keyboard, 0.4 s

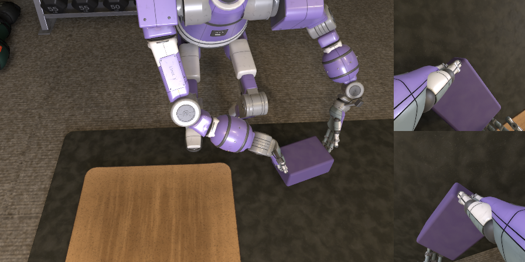R 353 1022 770, 91 18 38, -21 98 5, 31, tips 56 104 74, 27 144 95, 4 156 99, -17 146 96. L 452 1022 847, -86 31 -40, -40 -90 15, 31, tips 56 -104 74, 27 -144 96, 4 -155 99, -17 -145 97. Camera 1233, -2 76 65, 100 2 0

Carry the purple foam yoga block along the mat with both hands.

R> a3 r5 s5 x4 index -1 -1 1 middle 0 -1 0 ring 0 -1 1 L> a5 r5 s6 x4 index -1 1 2 ring 0 0 1
